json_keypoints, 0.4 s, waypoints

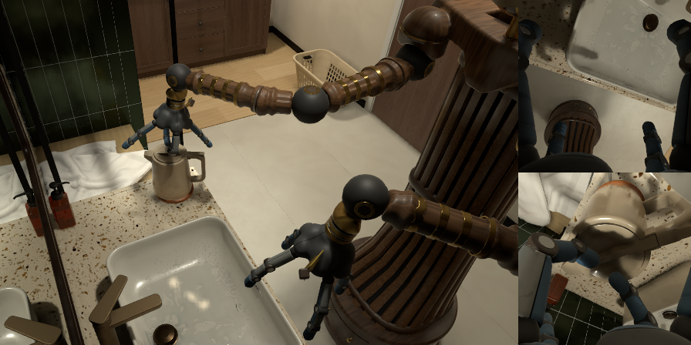R 863 -510 205, 19 -3 -98, 16 99 0, 25, tips 0 -22 163, 146 0 158, 0 22 163, -146 0 158. L 833 233 378, 30 -11 -95, 89 -32 32, 195, tips 0 110 179, 110 0 179, 0 -110 179, -110 0 179. Camera 1207 619 1188, -40 -62 -68, -87 48 7
{"right": {"points": [840.6, -507.2, 323.2, 859.6, -532.6, 205.3, 866.7, -488.2, 205.5], "thumb": [0.0, -22.4, 163.2], "index": [145.6, 0.0, 157.8], "middle": [0.0, 22.2, 162.5], "ring": [-145.5, -0.2, 157.6]}, "left": {"points": [797.4, 246.0, 492.2, 929.3, 198.5, 412.4, 736.9, 267.5, 344.2], "thumb": [0.0, 109.6, 179.0], "index": [109.8, 0.0, 178.8], "middle": [0.0, -109.8, 178.8], "ring": [-109.8, 0.0, 178.8]}}

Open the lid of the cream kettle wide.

{"right": {"points": [840.4, -507.9, 300.7, 859.1, -534.2, 182.8, 866.8, -488.6, 182.9], "thumb": [0.0, -22.3, 163.4], "index": [146.4, 0.0, 157.1], "middle": [0.0, 22.9, 162.9], "ring": [-146.1, -0.3, 157.1]}, "left": {"points": [797.8, 245.8, 491.9, 929.6, 198.3, 412.2, 737.3, 267.3, 344.0], "thumb": [0.0, 109.5, 179.1]}}
